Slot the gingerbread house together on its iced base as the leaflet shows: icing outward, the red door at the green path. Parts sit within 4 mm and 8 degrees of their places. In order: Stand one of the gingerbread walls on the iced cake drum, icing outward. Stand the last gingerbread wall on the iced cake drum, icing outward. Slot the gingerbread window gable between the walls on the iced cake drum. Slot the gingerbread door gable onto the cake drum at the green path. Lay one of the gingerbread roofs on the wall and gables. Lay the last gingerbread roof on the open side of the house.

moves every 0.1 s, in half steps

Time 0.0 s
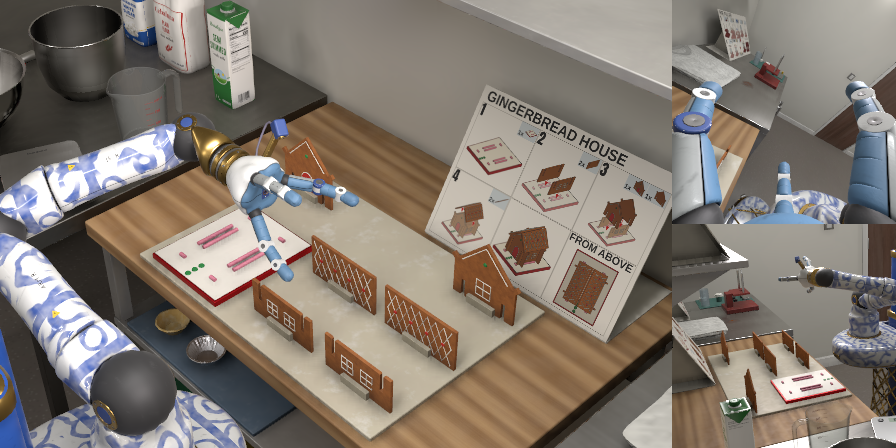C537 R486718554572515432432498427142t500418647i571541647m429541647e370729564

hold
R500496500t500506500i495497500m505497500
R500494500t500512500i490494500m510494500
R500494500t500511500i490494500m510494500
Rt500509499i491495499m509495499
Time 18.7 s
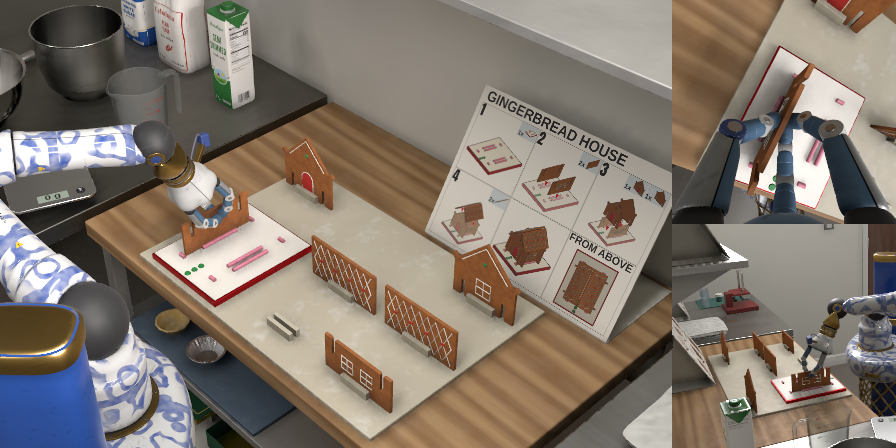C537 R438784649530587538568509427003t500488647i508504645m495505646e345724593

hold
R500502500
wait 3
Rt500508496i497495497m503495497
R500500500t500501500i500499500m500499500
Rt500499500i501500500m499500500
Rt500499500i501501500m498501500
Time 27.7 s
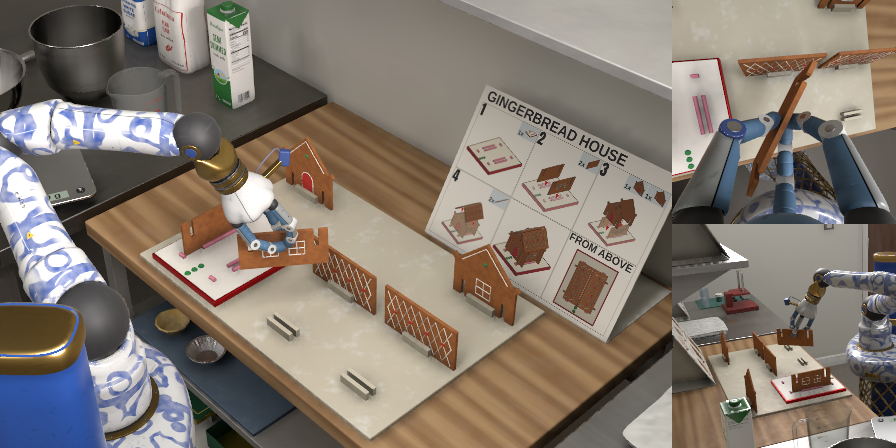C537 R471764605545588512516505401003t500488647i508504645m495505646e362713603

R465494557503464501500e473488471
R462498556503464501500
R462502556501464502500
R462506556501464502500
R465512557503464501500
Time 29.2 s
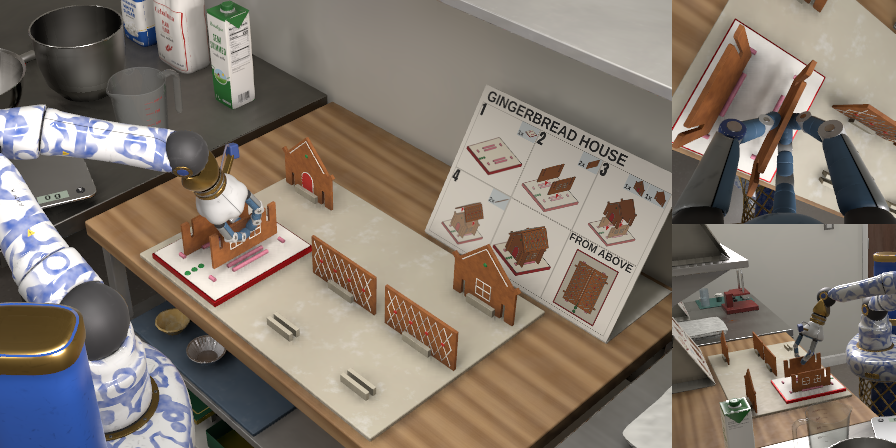C537 R452780633527588538570508429003t500488647i508504645m495505646e357708595

hold
Ri495493496m508488493
hold
hold
R500500500502502499500
R502504499504506499500
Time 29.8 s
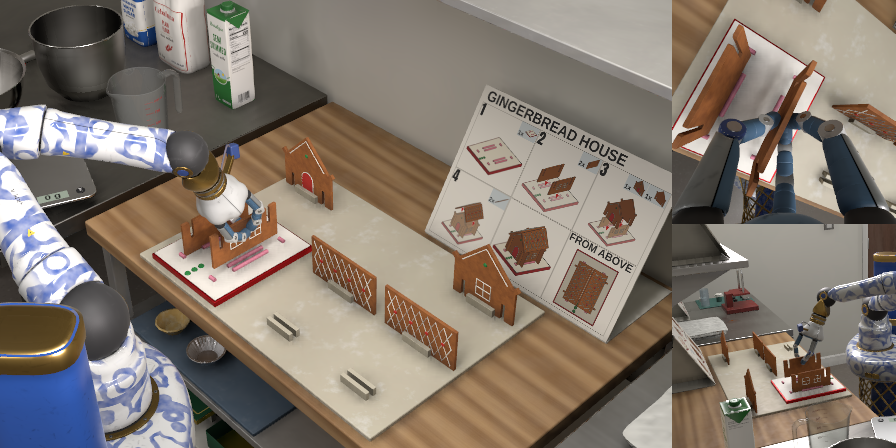C537 R452780633528588538570509429003t500487647i508504645m495504646e357708595

R504508499504506499500
R502510499
R500510500
R500510500
R500508500
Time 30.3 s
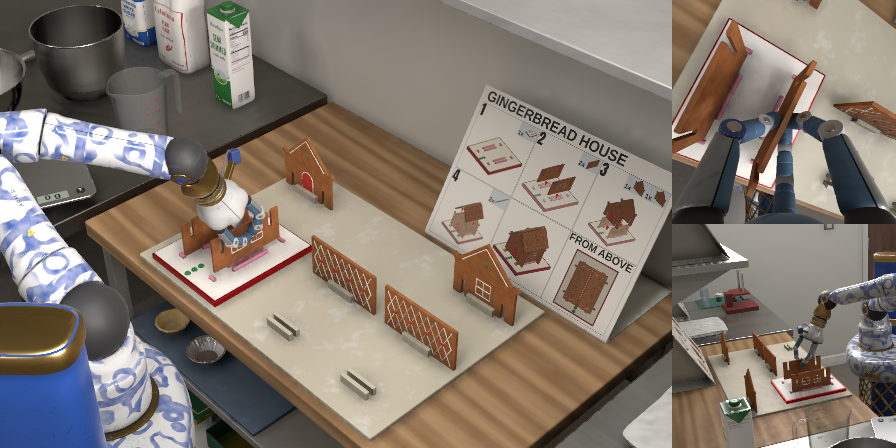C537 R453782633529587539568509427003t500487647i508504645m495504646e356709596

R500508500
R500510500
R500510500
R500508500
R500506500
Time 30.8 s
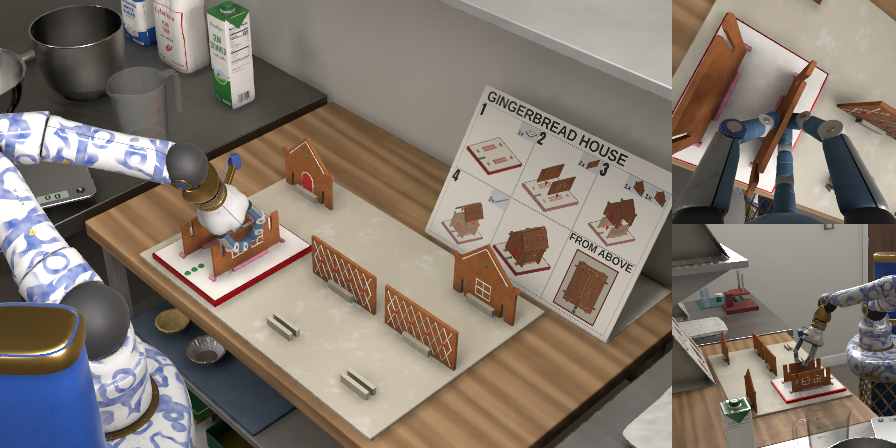C537 R453785633529587539568509427003t500487647i508504645m495504646e357709597

hold
R499502498t499513493i496493496
hold
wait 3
Rt500507497i498497499m504494497
Rt500501500i499500500m501500500
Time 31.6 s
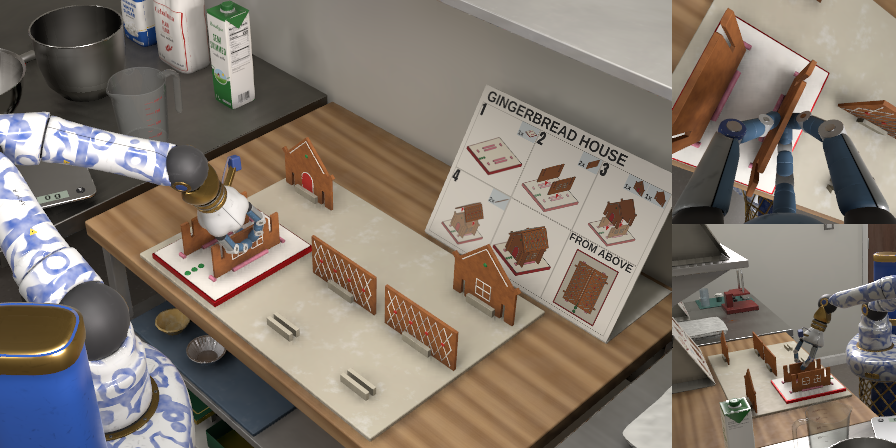C537 R453785632529587539568509427005t500486647i508505645m495505646e357710597

Rt500499500i501500500m499500500
Rt500498500i502501500m498501500
Rt500498499
Rt500498500i503501500m497501500
Rt500492499i508505500m488505500
R500496500t500489500i512507501m485507500
R500478500t500492499e496498495
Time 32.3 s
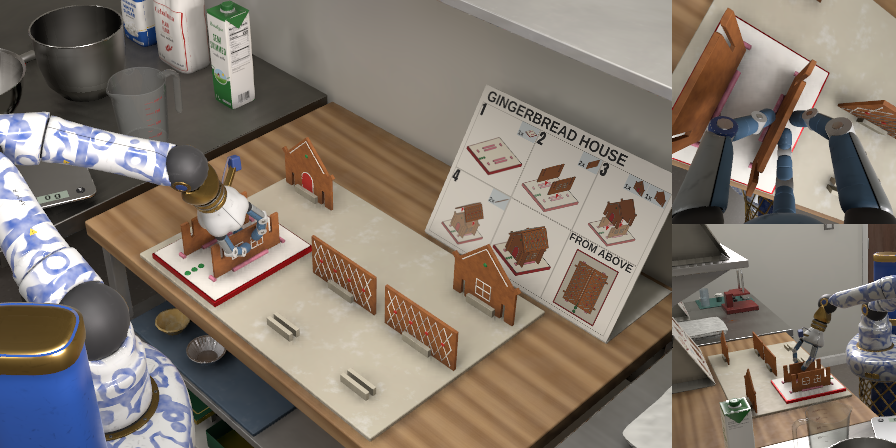C537 R453785632529587539568509427023t500478647i516509645m485509646e357709597

R502460499t500496500e494492489
R503446497e497484484
R509440495e499480485
R528444490500506500500m499500500
R552452486499514498500
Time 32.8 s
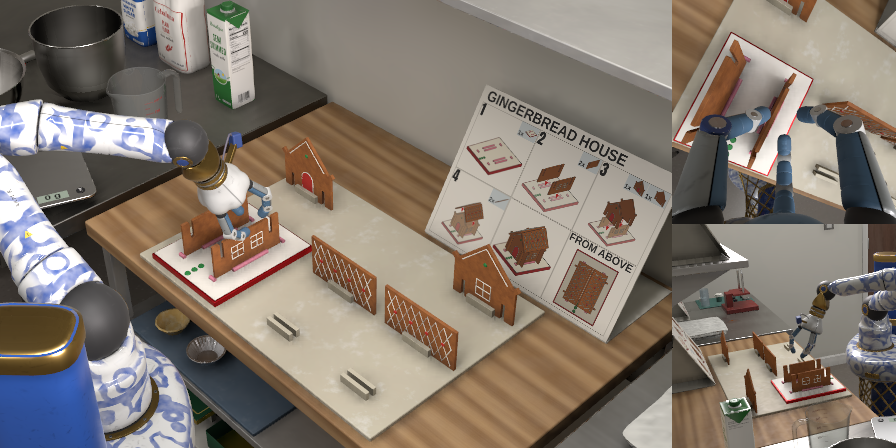C537 R455772631530587538567510426036t500474647i522513646m478513646e357705594

R568464482499526498500
R572476481499534498500
R574482482499536496500e537522544
R574484482499538496500e539526545
R574484482499538496500e542524542
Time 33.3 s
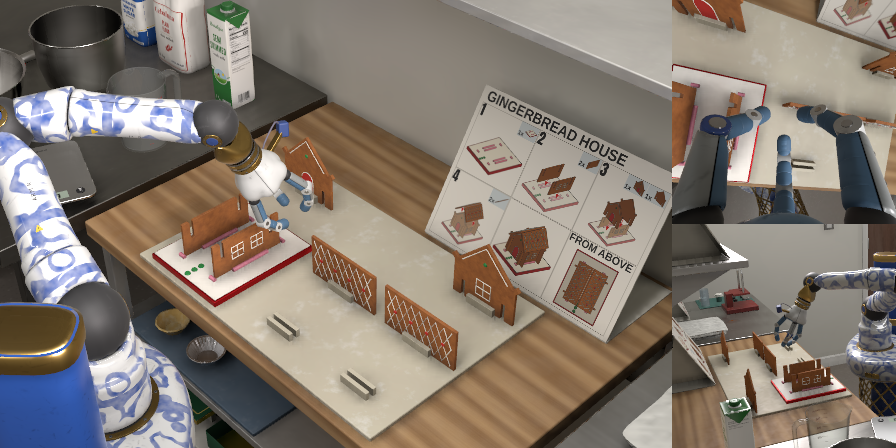C537 R475765626541587527542508410036t500474647i522513646m478513646e368708604

R574486480499538496500e546524541
R572488481499536496500e551528541
R572488483499536496500
R574488482499538496500
R576488482499538496500
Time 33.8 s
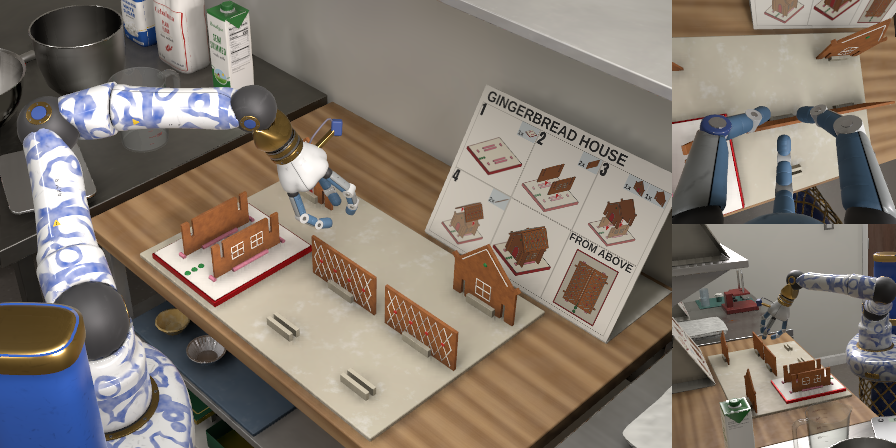C537 R496761621550586509509505401036t500474647i522513646m478513646e384714615

R574490482499536496500
R574490482499536496500e573532527
R574492482497536497500e581536525
R576492482497536497500e584532517
R576492482499536498500e588526509
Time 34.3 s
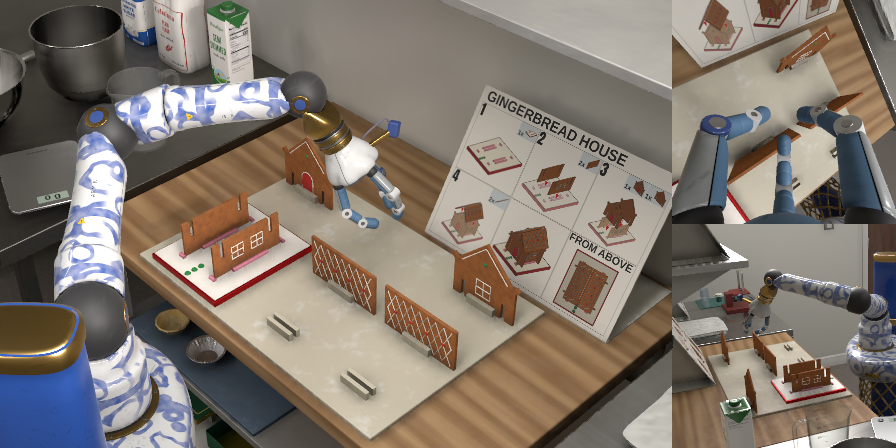C537 R517759616551585489474503403036t500474647i522513646m478513646e405722621

R576494482499538498500
R577496483497538499500
R577496483497536499500
R576496482497536497500
R578498481497534497500
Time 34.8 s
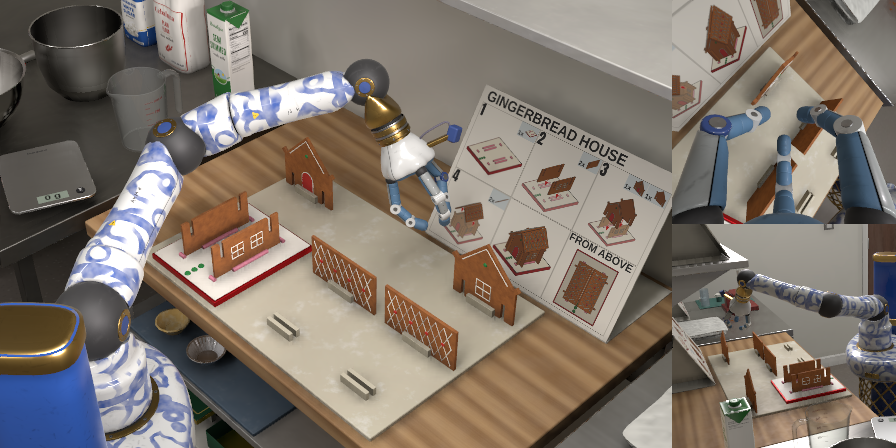C537 R537757610544584469442501419036t500474647i522513646m478513646e433728619

R581504482499532498500
R578510481500526500500
R554516485500514500500
R527522493502506499500
R509514501
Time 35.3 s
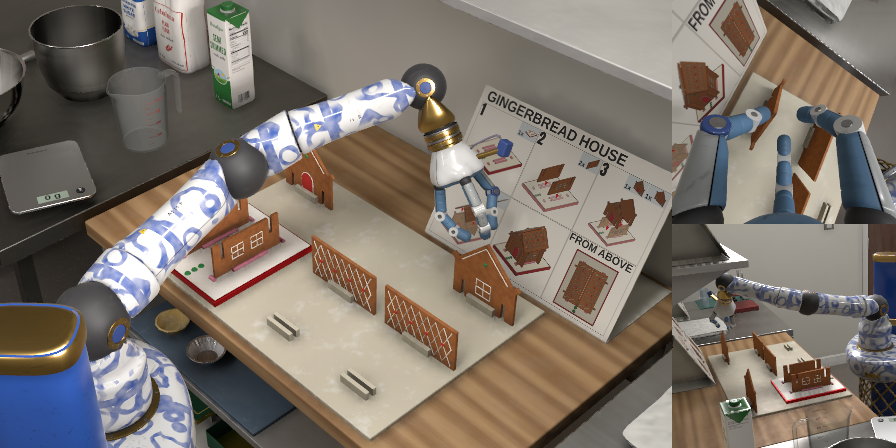C537 R553761606536584460426499432036t500474647i522513646m478513646e456730607

hold
hold
hold
hold
hold
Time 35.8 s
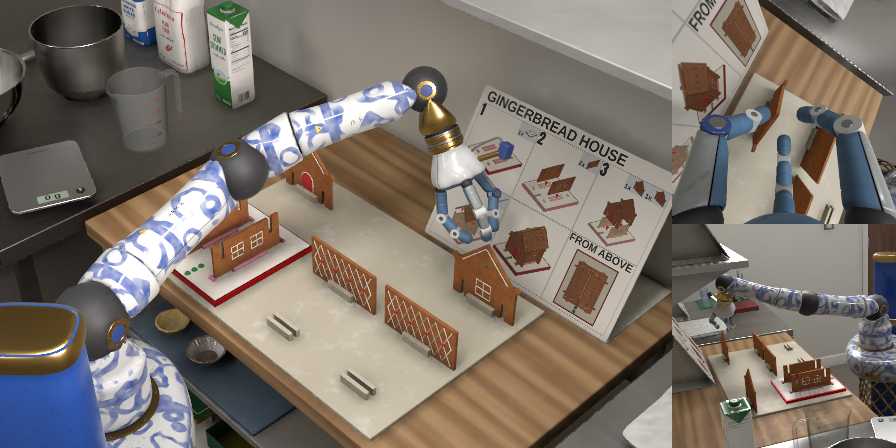C537 R554761606537584460427500432036t500474647i522513646m478513646e456730607

R503516501t500505500i496498500m504498500e501516504
R507532502502500499500
R507542502t500505500
R503546501t500505500i496498500m504498500
R501540504t500505500i496498500m504498500
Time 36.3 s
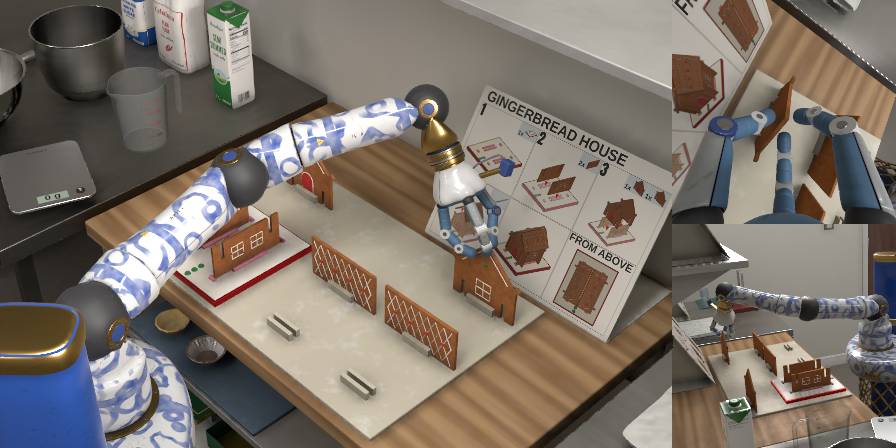C537 R555771606537584461427501432024t500481647i517510646m482510646e455735609

R502530506t500505500i496498500m504498500
R501514504t500505500i496498500m504498500
R500504500t500505500i496498500m504498500
Rt500505500i496498500m504497500
Rt500505500i496497500m504497500
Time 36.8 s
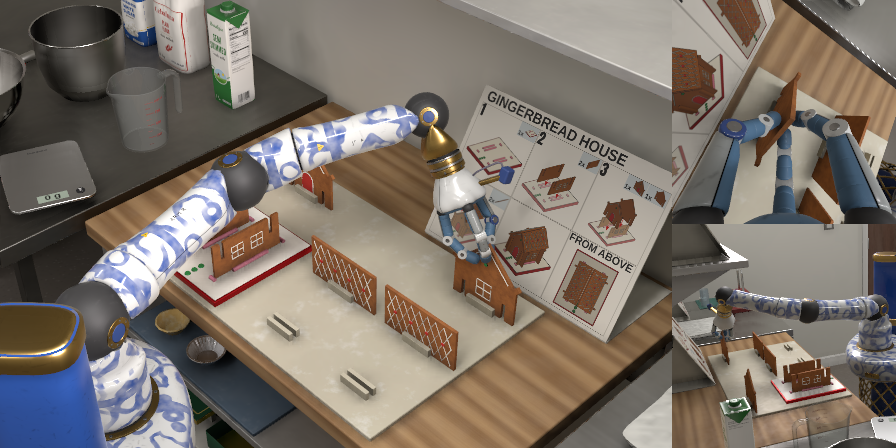C537 R555774607537584461427501432012t500488647i512508647m488508647e455737609

Rt500500499i496497500m504497500
Ri501500500m505497500
Rt500500499i501500499m505496499
Rm506496499
Rt500501500i499499500m504497499
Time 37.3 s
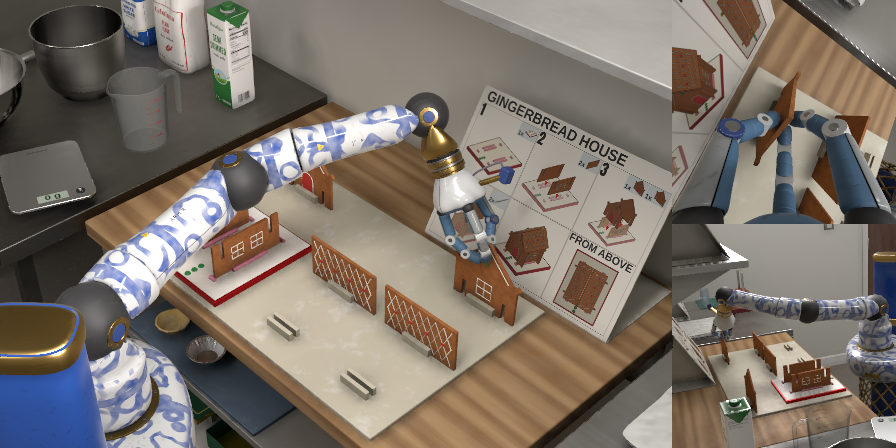C537 R555774607537584461427501432009t500486647i512507646m492505648e455737609

Rt500505498i494496498m506496496
Rt500509495i489493494m510493492
Rt500512494i487492492m513491490
Ri489494493m511492492
Ri490494494
hold
Ri490493494
hold
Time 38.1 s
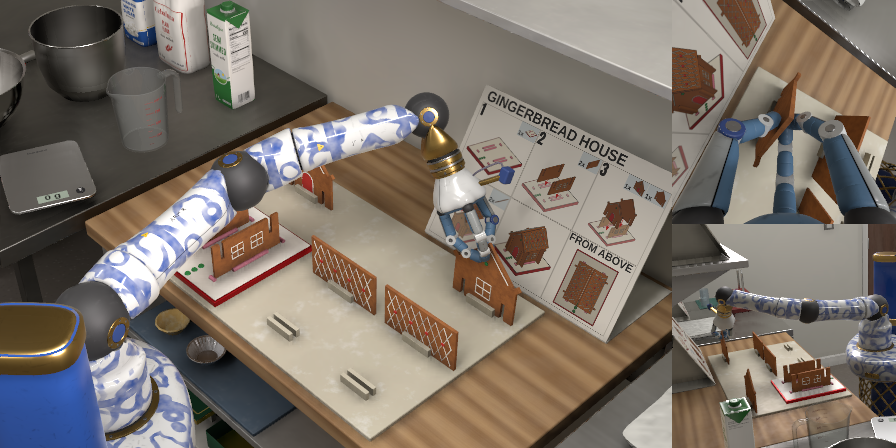C537 R555774607537584461427501432003t500488646i507505645m495505645e455737609

R500496500
R500478500
R498458501500498500500
R483444506500492500500
R469440513500484500500i489493493m510491493e459474521
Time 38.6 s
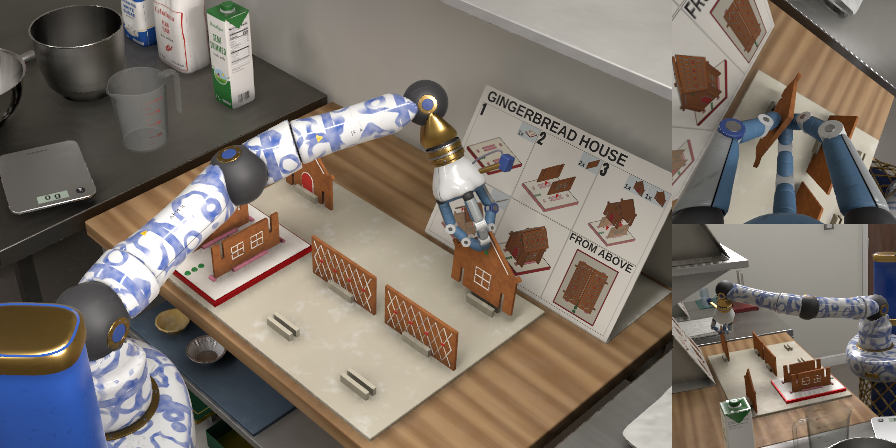C537 R554766607538584462428501430003t500487646i507505645m495505645e454733609

R460452518500474500500
R459468517500466500500
R459478515500464500500
R460482514499462498500
R462484513499462498500
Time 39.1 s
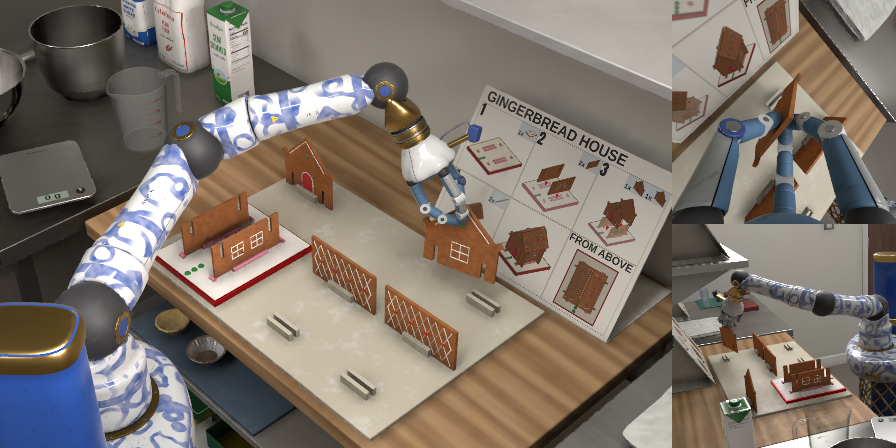C537 R543758612548584476453502412003t500487646i507505645m495504645e435726617

R462486513500464500500e438476511
R462486513498464501500e445476507
R465486515498464501500m509492494e449470501
R465488515500464500500e452464496
R464488513500464500500e452462491
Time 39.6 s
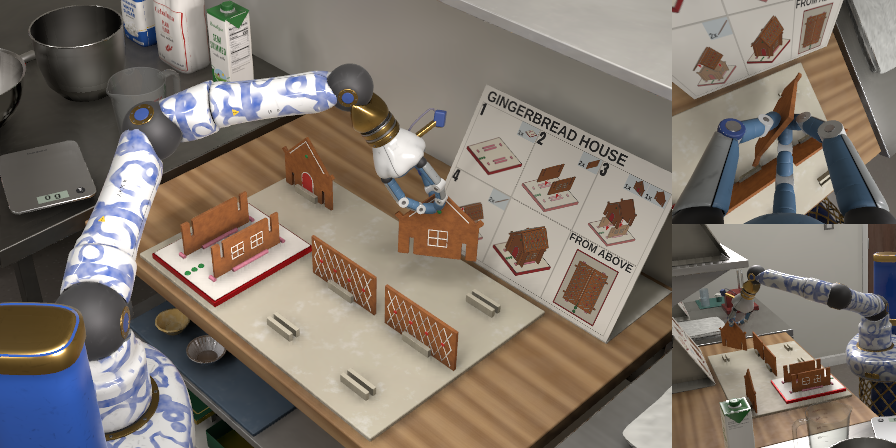C537 R533754617554584494486502401003t500487646i507505645m495504646e420718619

R462488513500462500500e456460488
R462488513501462502500i490494494m512492492e461460484
R464490513501464502500
R465490515501464502500
R463490515500462500500
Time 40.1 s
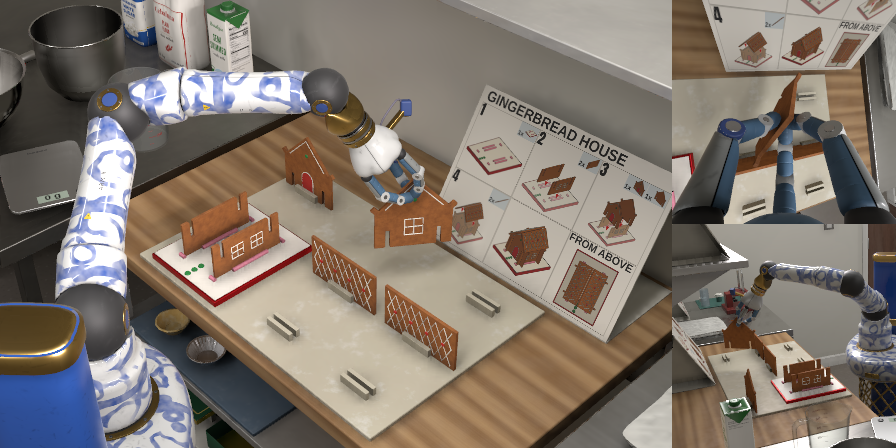C537 R523752621553584514521503402003t500487646i507505645m495505646e409707614

R465490515500462500500
R465492515501462502500e481462475
R464492513501464502500e484466474
R462492513501464502500e486466471
R463492515501462502500e489466470
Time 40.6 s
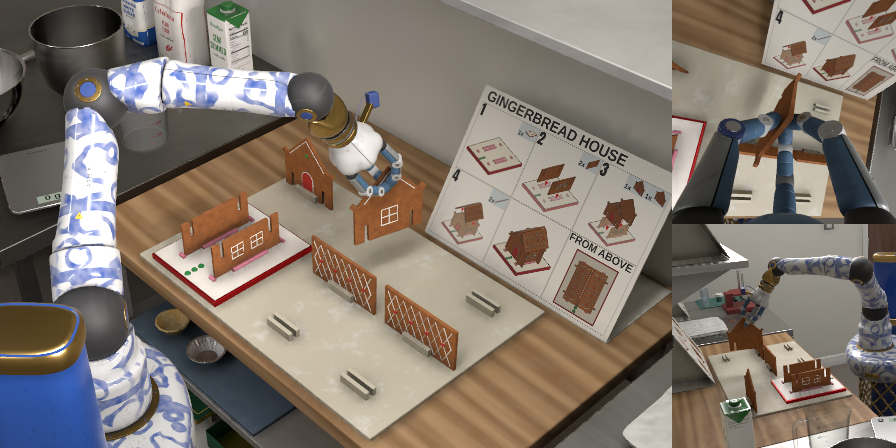C537 R513749626544584532554504416003t500487646i507505645m495505646e404697607

R465492515500462500500e494466470
R467492514500462500500e496468472
R465492515501462502500e500470470
R465494516501464502500e503474471
R465494516501464502500e505476473
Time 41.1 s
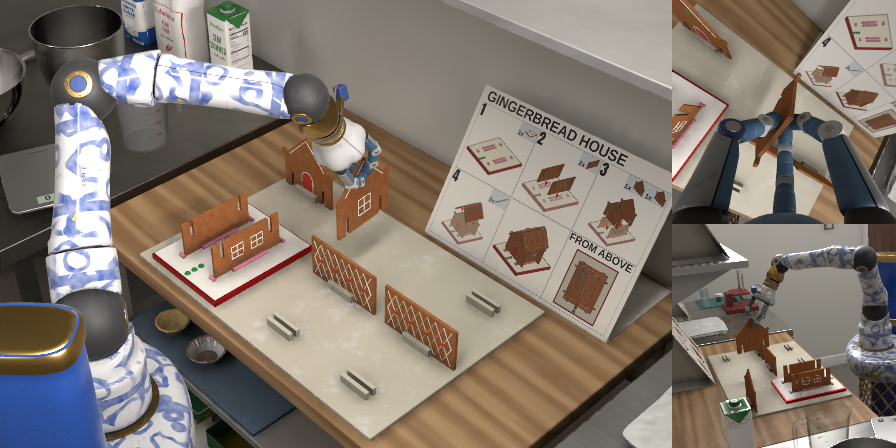C537 R503747630530584546580504440003t500487646i507505645m495505646e403689599

R465494515501462502500e508476474
R465494515501462502500e508480476
R465494516501462502500e510482480
R464494517501462502500e512484481
R464494517501462502500e513486483
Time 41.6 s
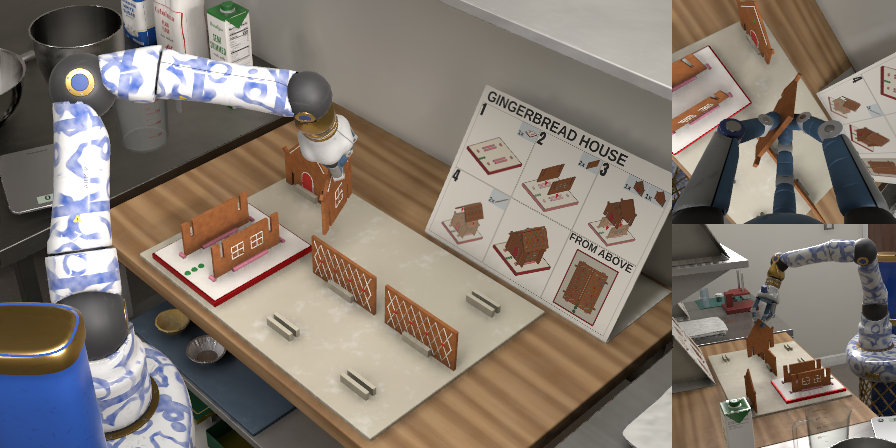C537 R492746635512583554596505472003t500487646i507505645m495505646e405683593

R465496516501462502500e514490485
R465496516501462502500e515492488
R465496516501464502500
R465496516501464502500
R464496517499462503500
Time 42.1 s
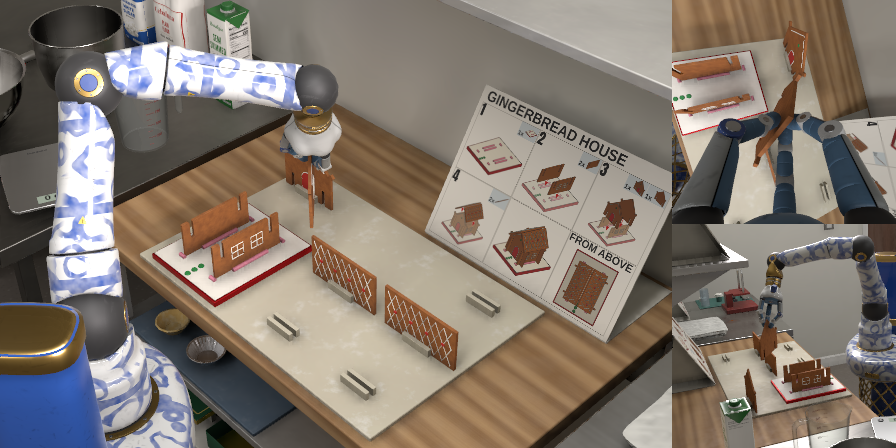C537 R482745639492583555600506506003t500487646i507505645m495505646e408681590

R464496519499462503500m511491492
R464498519501462502500
R464498517501462502500e512506509
R464498517501462502500e510510511
R464502519501462502500
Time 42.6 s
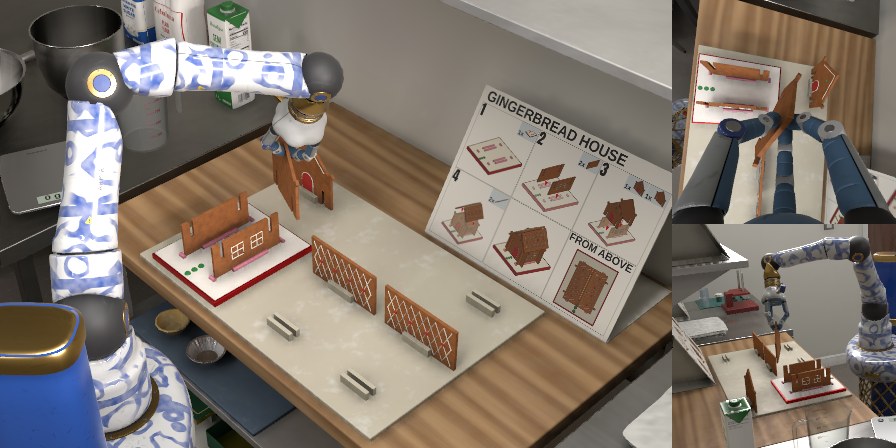C537 R471744644472583549591507541003t500487646i507505645m495505646e411682591

R464502519501462502500
R462502520500464500500
R453510523498466501500
R449518524499470503500
R466522518501480502500
